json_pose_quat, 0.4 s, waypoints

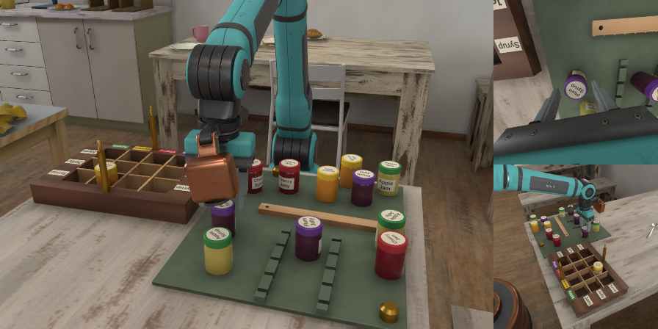R 784 126 81, 0 -1 -100, -29 96 0, 60. Camera 1388 472 467, -82 -40 -42, -44 90 -1
{"arm": {"position": [0.784, 0.126, 0.081], "rotation": [0.001, 0.147, -0.989, 0.002], "gripper": 0.060}}

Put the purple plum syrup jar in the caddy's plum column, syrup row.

{"arm": {"position": [0.784, 0.126, 0.065]}}
